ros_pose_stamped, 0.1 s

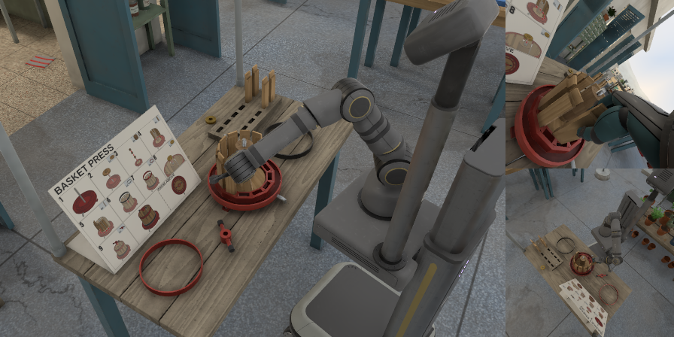R 382 264 176, 8 -22 -97, 68 -70 22, 9, tips 13 28 105, 18 50 106, 3 49 106. Base. Camera -279 918 1108, 49 -51 -70, -72 -69 0
pose: {position: {x: 0.3823, y: 0.2641, z: 0.1763}, orientation: {x: 0.923, y: 0.367, z: -0.002, w: 0.118}}
gripper: {position: 0.0094}
thumb: {thumb_x: 0.0127, thumb_y: 0.0277, thumb_z: 0.1050}
index: {index_x: 0.0177, index_y: 0.0501, index_z: 0.1056}
middle: {middle_x: 0.0033, middle_y: 0.0493, middle_z: 0.1057}
base: {forward: 0.0000, left: 0.0000, turn_left: 0.000}

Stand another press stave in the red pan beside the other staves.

pose: {position: {x: 0.3927, y: 0.2657, z: 0.1618}, orientation: {x: 0.925, y: 0.363, z: -0.001, w: 0.117}}
gripper: {position: 0.0000}
thumb: {thumb_x: 0.0127, thumb_y: 0.0339, thumb_z: 0.1034}
index: {index_x: 0.0175, index_y: 0.0470, index_z: 0.1047}
middle: {middle_x: 0.0034, middle_y: 0.0472, middle_z: 0.1049}
